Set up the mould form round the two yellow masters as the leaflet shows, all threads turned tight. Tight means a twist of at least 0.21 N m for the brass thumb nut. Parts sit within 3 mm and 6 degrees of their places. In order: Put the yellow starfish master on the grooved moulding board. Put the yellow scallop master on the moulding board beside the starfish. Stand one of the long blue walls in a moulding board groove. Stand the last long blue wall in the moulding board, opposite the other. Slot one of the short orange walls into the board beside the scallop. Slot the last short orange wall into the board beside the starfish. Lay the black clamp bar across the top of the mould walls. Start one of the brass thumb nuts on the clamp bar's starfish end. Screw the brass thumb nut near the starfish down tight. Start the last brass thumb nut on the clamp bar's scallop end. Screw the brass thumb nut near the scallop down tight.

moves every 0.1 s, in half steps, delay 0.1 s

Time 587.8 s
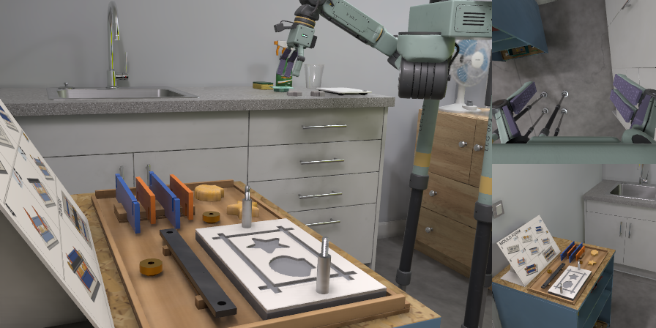C512 R530520637474596490480505598120e624504657

hold
B502498503
B506494511
B513489522
B520484533
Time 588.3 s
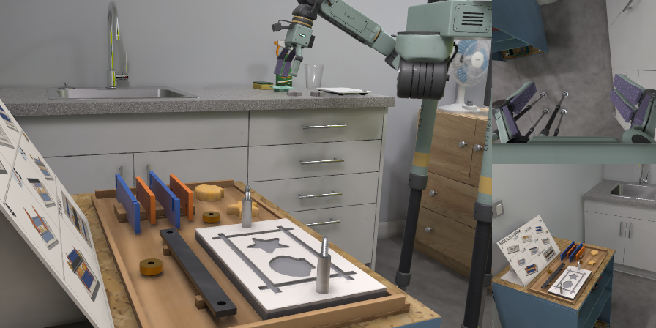C512 R527519635474596489477505597120e622504657

B526479542
B531474551
B536471559
B540469564
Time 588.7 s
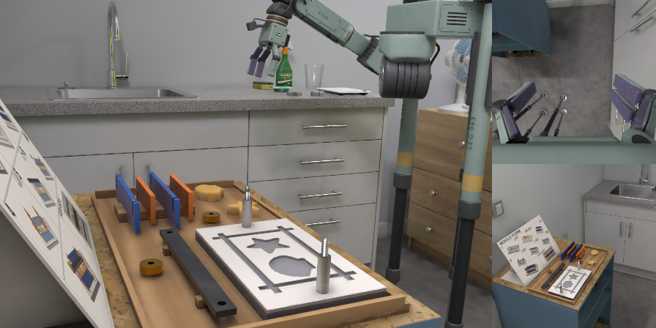C512 R507519623476596486464505593120e600504658

B543467570
B545465574
B547464576
B546464574
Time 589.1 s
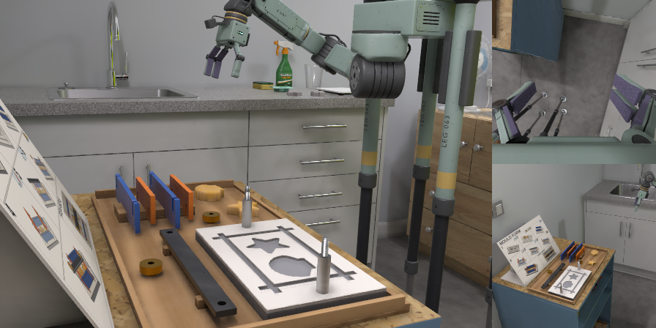C512 R478520598480596481445505583120e563504653

B545465573
B543467570
B540469566
B536471560
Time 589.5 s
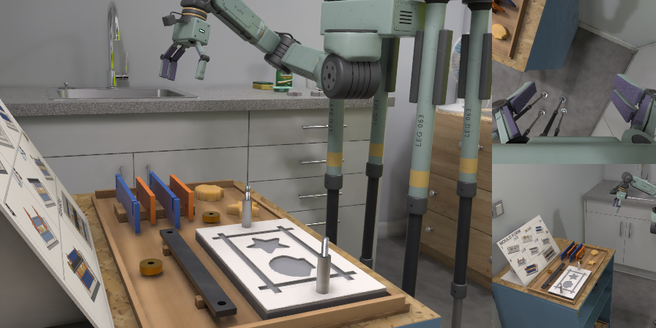C512 R456520568484596477428505569120e526504640

B531474552
B526478543
B520483534
B514489523
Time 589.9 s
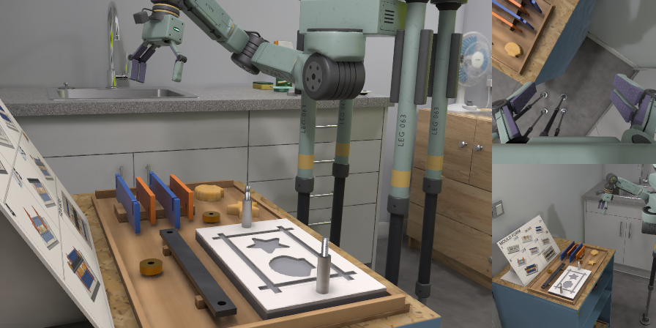C512 R445520545488596475418505557120e502504625

B507494512
hold
hold
hold
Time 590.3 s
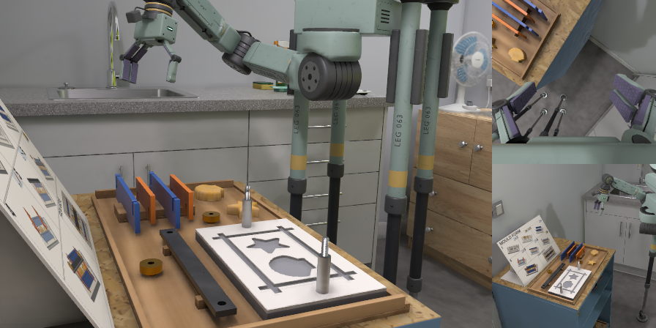C512 R443520540489596475416505555120e496504620

hold
hold
hold
R511508468502500500460e501464494
R525516434506500497460e487448482
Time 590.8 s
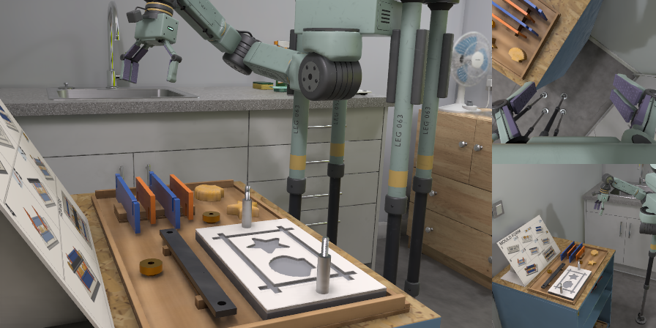C512 R444520539489596474417505555120e496504620

R534520414508498497460e466454464
R536524404508498497460e451468453
R538526401508498497460e445468443
R540524399506500497467e444468433
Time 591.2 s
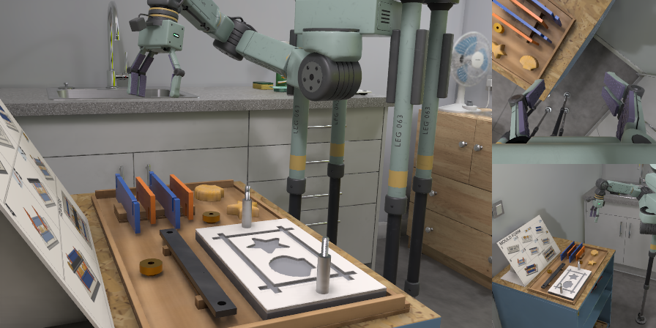C512 R451525520491598480416503554093e490494613

R540524399506500499500e443474426
R538524399508498499500e437484416
R538524399508498497500e440484406
R538524403506500497500
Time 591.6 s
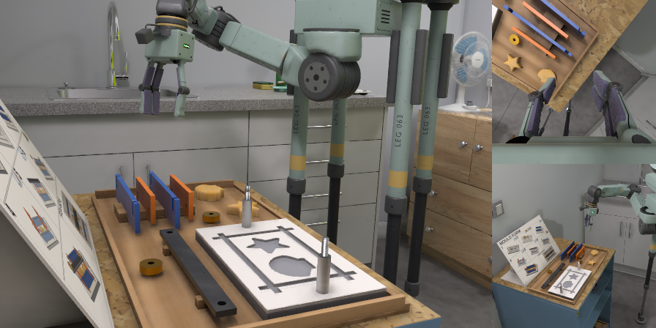C512 R459530497493599487416501554064e476488596

R545526404506498497500
R551528410508498497500
R563532420508498497500
R573534433506500497500e477498412
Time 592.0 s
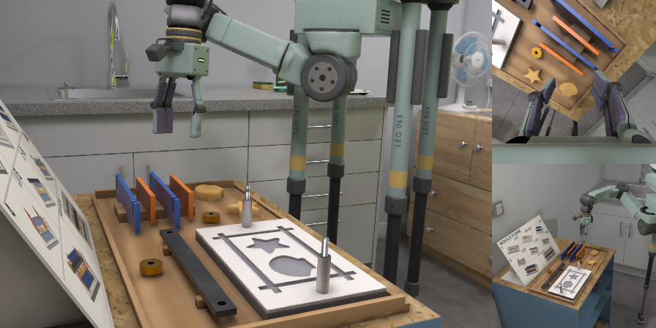C512 R470536477495600493415500553064e466483574

R585538447505500495500e476516421
R589540459505498495500e483514426
R588542467505498495500
R579540472505498495500
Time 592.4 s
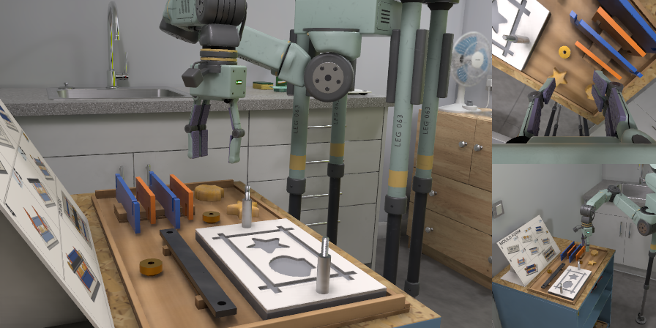C512 R489545466498600498415500552064e462484555

R548534483
R521528493
R506520499
R500516500
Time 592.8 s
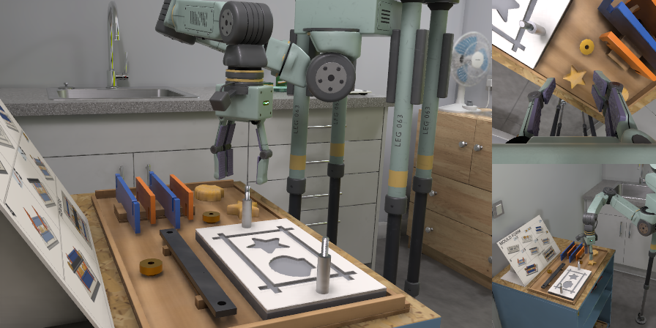C512 R498552462500600500415500552064e461485545

hold
R500504500
hold
hold
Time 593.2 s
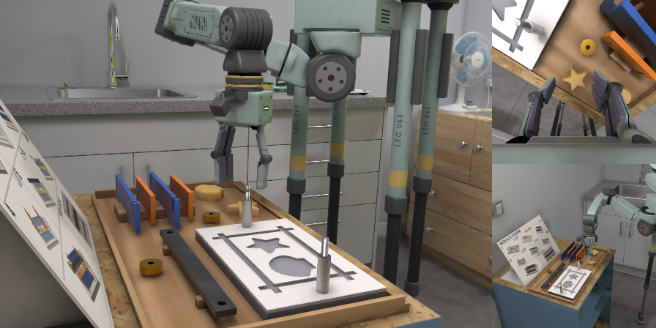C512 R498554462500600500415500552064e461486545

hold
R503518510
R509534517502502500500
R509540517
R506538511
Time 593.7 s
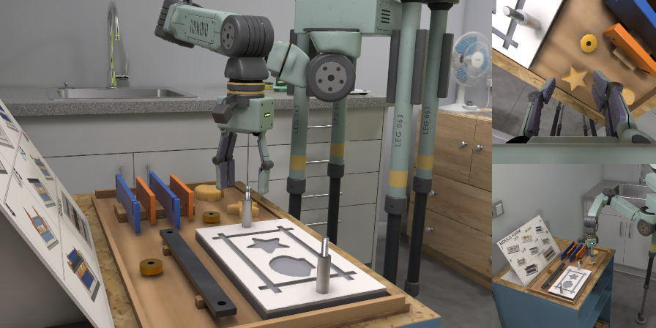C512 R499558464500600500415500552064e460488545

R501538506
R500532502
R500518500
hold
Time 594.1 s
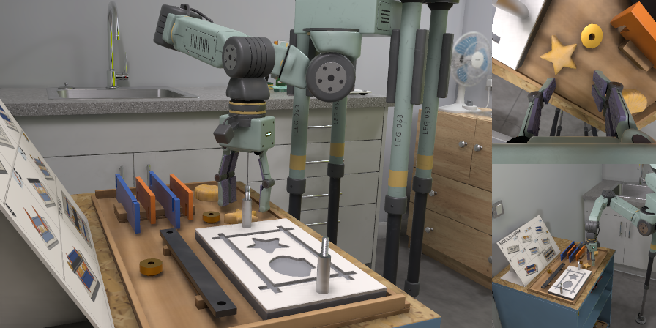C512 R500566466500600500415500553064e459491545

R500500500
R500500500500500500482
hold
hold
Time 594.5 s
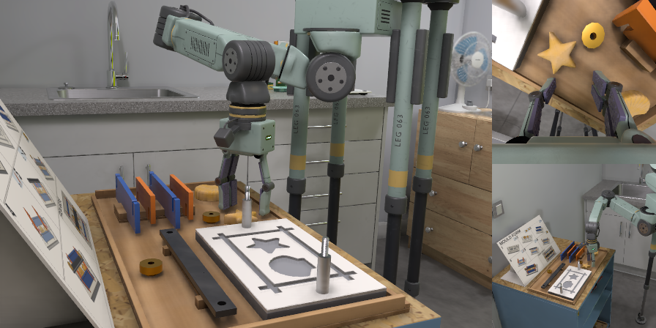C512 R500566466500600500415500553061e459491545

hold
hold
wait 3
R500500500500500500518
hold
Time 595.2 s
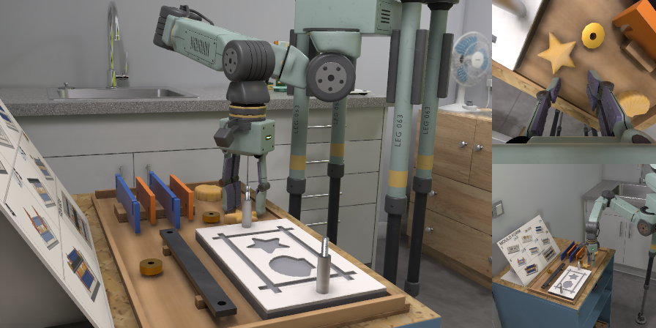C512 R500566466500600500415500553046e459491545

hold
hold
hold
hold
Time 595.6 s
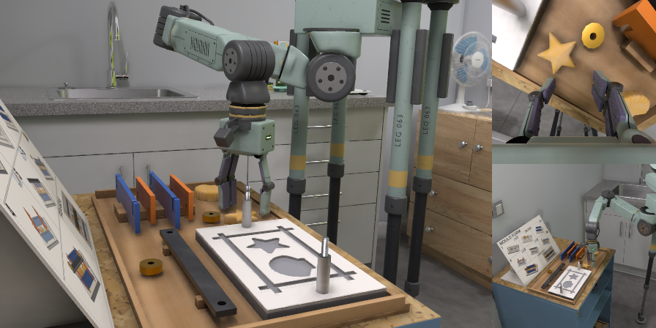C512 R500566466500600500415500553064e459491545

R500492500
R500480500
R500470500
R500468500
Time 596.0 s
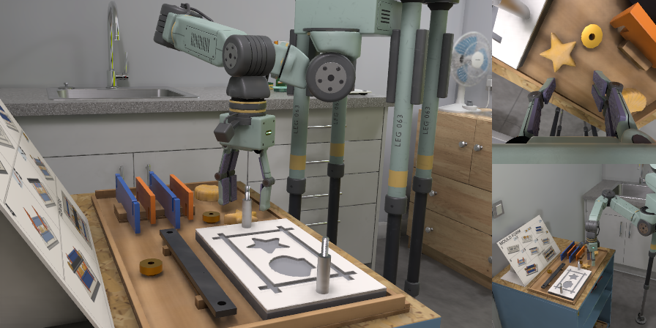C512 R500564466500600500415500553064e459490546

R500476500
hold
hold
hold
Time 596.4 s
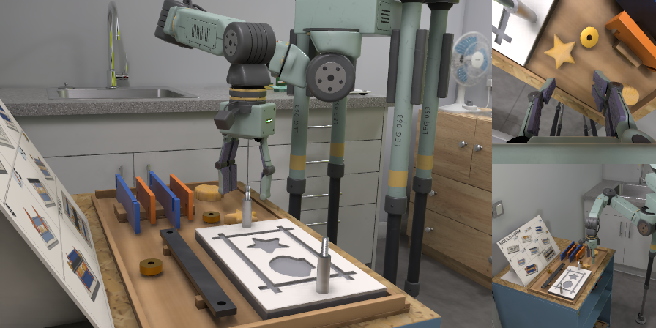C512 R500559466500600500415500553064e460488546

R500500498500490500497
R499498496500478500500
R499498494500470500500
R499498494500466500500
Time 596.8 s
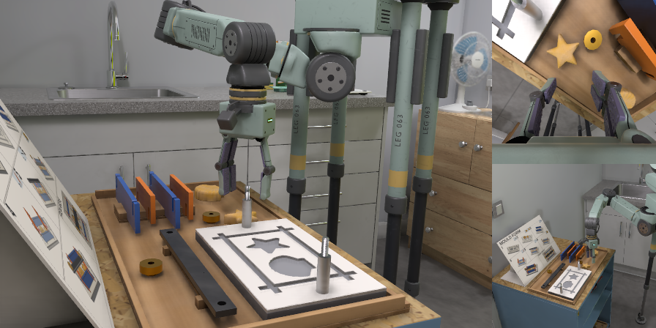C512 R500559465500600500410500543061e460488546

R499496494500464500500
R499496494498462500500
R499498494498464500500
R499498494500464500500
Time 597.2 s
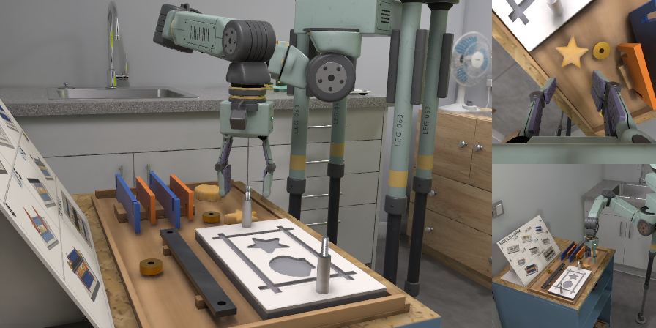C512 R499559464500600500401500516061e459490545

R499498494500464500500
R499498494500464500500
R499496494500464500500
R499496494500464500500
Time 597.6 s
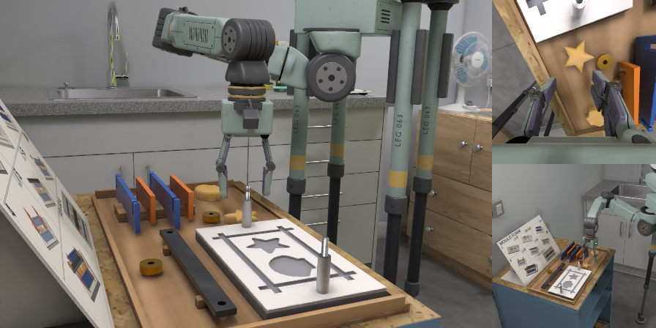C512 R499558462500600500401500488061e459492544

R499498494500464500500
R499498494500464500500
R499498494500464502500
R499498494500464502500
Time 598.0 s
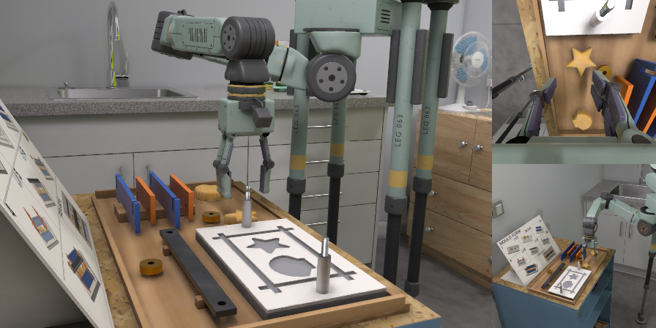C512 R499557461500600500408500461061e458494542

R501498494500464500500e497516492
R501498494500464500500
R499498494500464500500
R499498494500466500500
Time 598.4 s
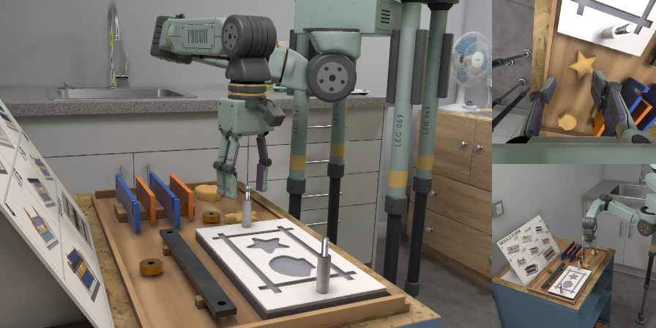C512 R499557460500600500422500437061e458497540

R499498494500466500500
R499498494500464500500
R499498494500464500500
R499496492500464500500
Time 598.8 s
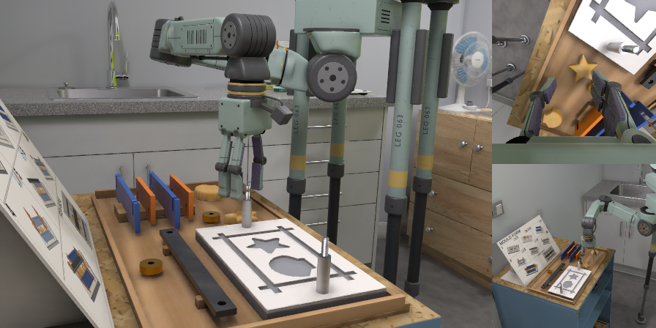C512 R499556459500600500442500418061e458498539

R499498492500464500500
R499498494500464500500
R499498494500464500500
R499498494500464500500
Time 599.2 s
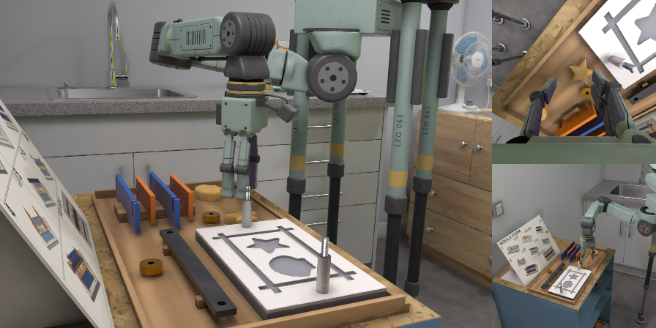C512 R499556457500600500467500405061e458500538

R499500494500464500500
R499500494500464500500
R499498494500464500500
R499498494500464500500
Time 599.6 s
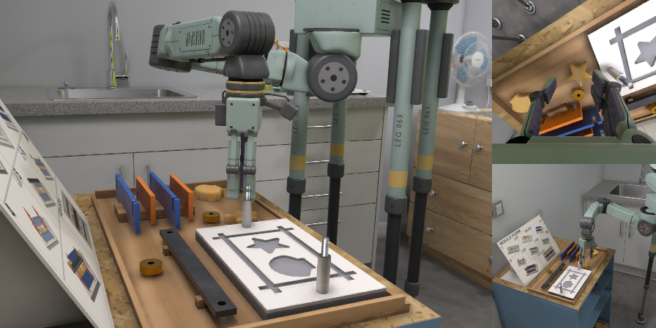C512 R498556456500600500495500400061e458501536

R499500494500464500500
R499500494500464500500
R499502494500466500500
R499504494500468500500
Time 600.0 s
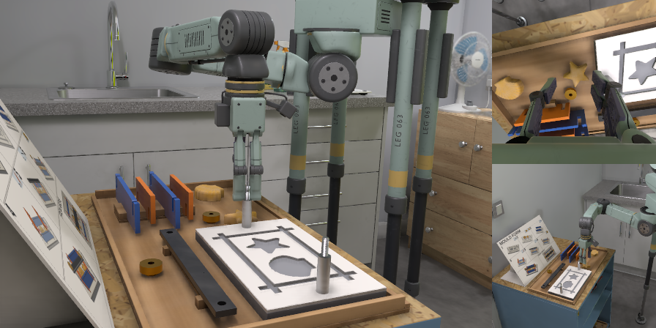C512 R498556454500600500522500403061e458503535

R499508496500478500500
R500512498500488500500
R500516500
R500516500
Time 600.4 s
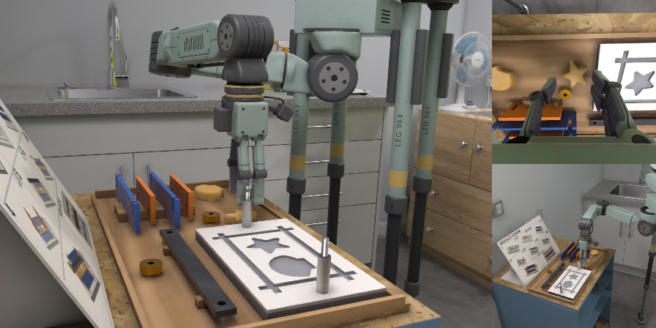C512 R498558454500600500536500407061e457505534

R500510500
hold
hold
R500514500
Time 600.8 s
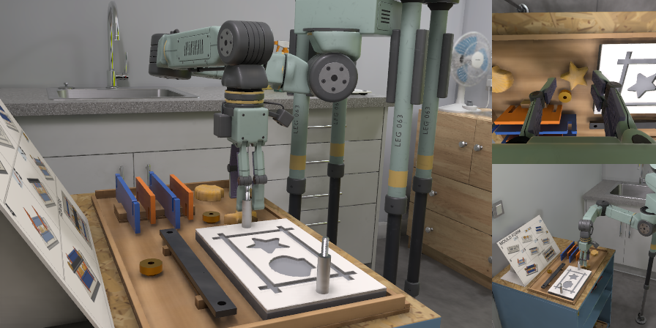C512 R498559454500600500536500407061e457506534

R500528500
R500532500
R500528500
R500516500
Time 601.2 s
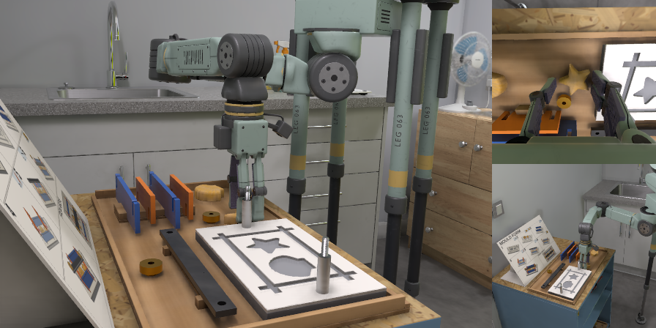C512 R498565454500600500536500407061e457508534

hold
R500500500
R500500500498500500485
hold
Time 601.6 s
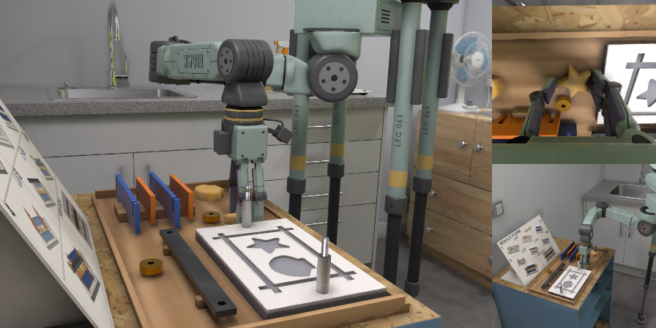C512 R498566454500600500536500407061e457509534

hold
hold
hold
hold
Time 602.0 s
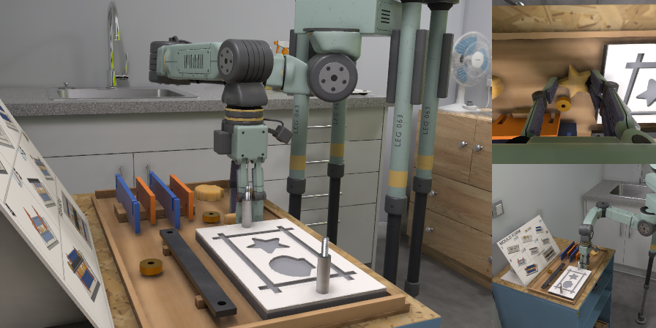C512 R498566454500600499536499407055e457509535

hold
hold
R500466500
R500428500
R500404502
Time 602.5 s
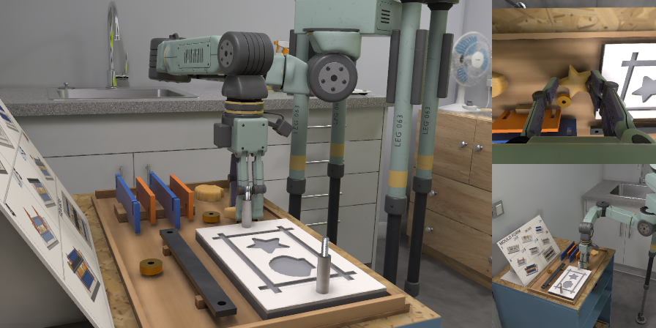C512 R498561454500600499536499407055e457508535

R502396498502502500500
R504406485502510500500
R508420473502522500500
R512454460500530500500
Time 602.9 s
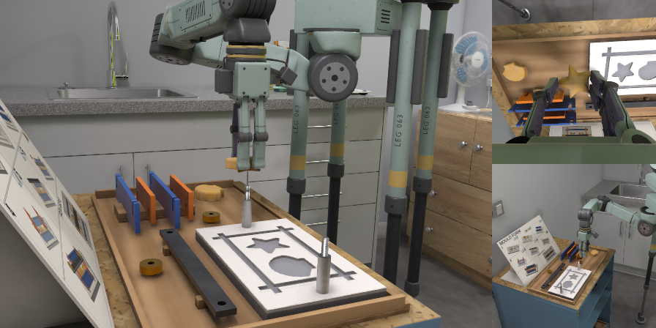C512 R499540452500600499531499405055e459496533

R513486452500536500500
R513510452500538500500
R513516452498538500500
R513518452498538500500
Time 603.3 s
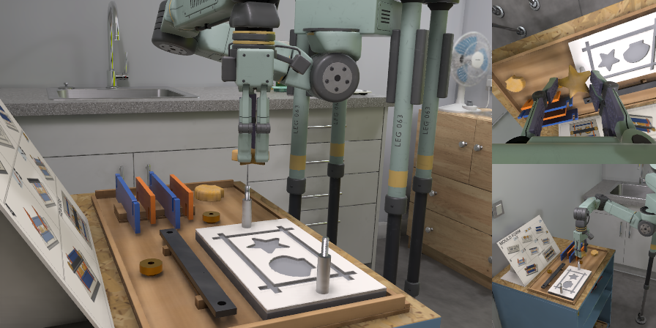C512 R501537441500600500504500400055e462491523

R513518452500538500500
R513520452498538500500
R513522452498536502500
R513526454500536502500
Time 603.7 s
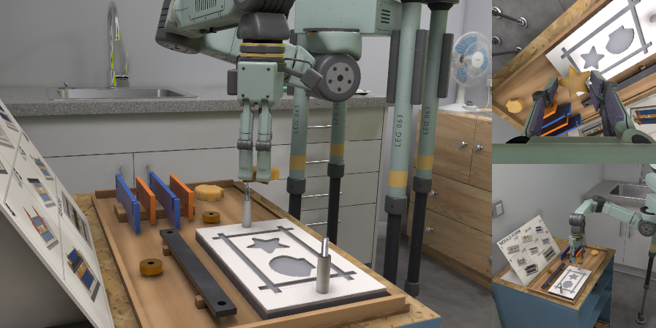C512 R504542431500600500475500403055e466490513

R515532451500538500500e516516457
R512546458498532500500
R508558469498524500500
R506550483498514500500
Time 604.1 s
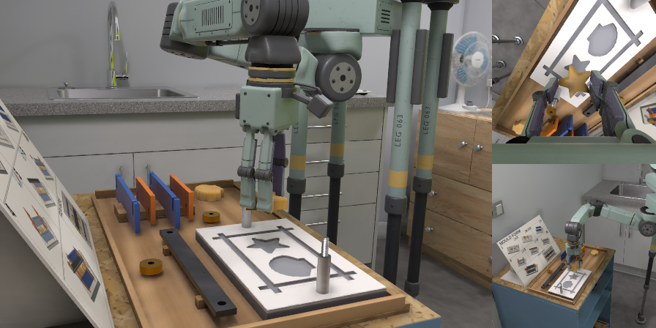C512 R507551421499600501451500413055e470493504

R501538494
R500526500
R500518500
R500510500
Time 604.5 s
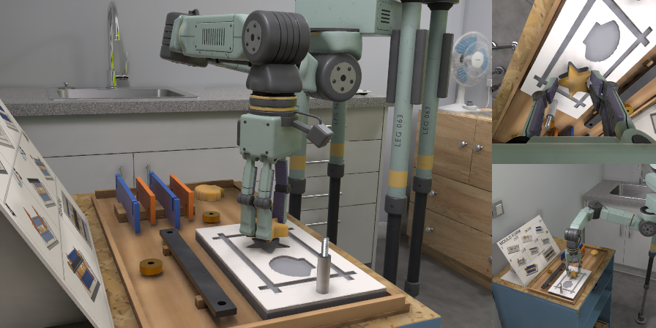C512 R508558419499600500447499415055e470497501

hold
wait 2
R502504502500502498500
R503510504
R502512502
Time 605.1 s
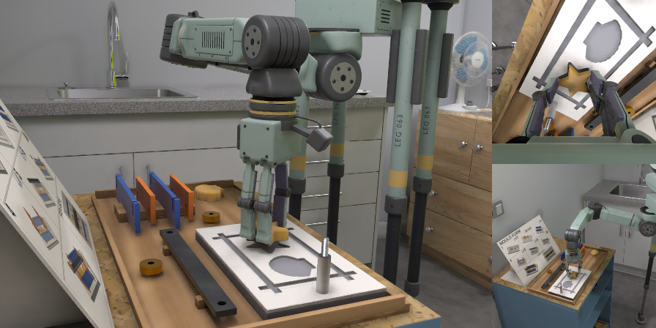C512 R508560420500600500447500415055e470498502

R500510500
R500510500
R500512500
hold
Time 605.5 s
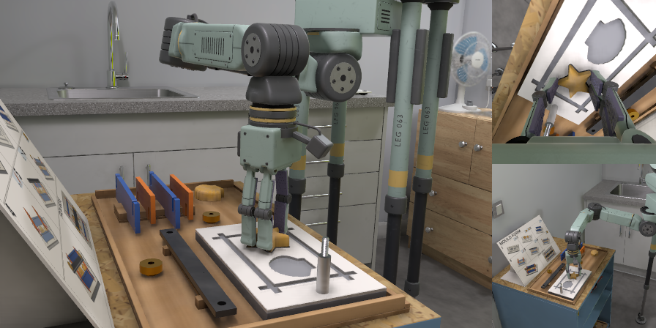C512 R508562420500600500447500415055e469499502

R500502500
hold
hold
R500502500500500500510
R500502500500500500508
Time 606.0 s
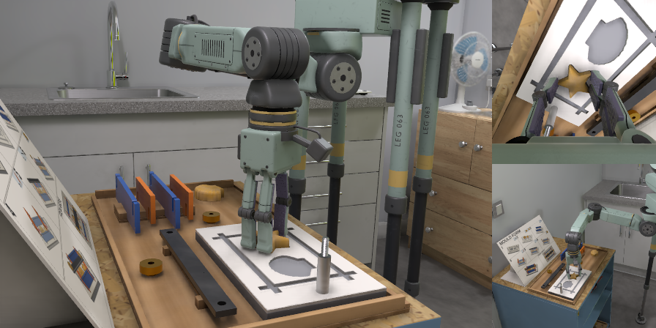C512 R508563420500600499447499415055e469499502

hold
hold
R500482500
R500454500
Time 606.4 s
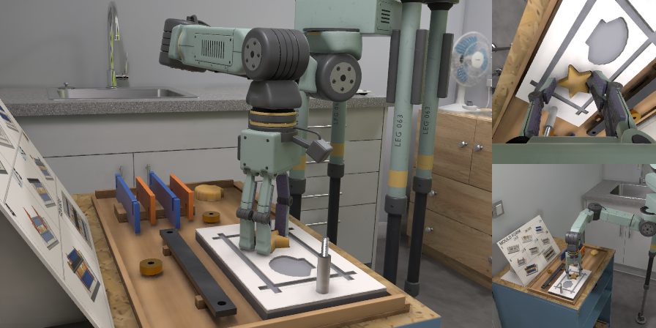C512 R508563420500600500447500415063e469500502

R495428509500502500500
R491414522502504500500
R482424545502508500503
R472456573500512500500
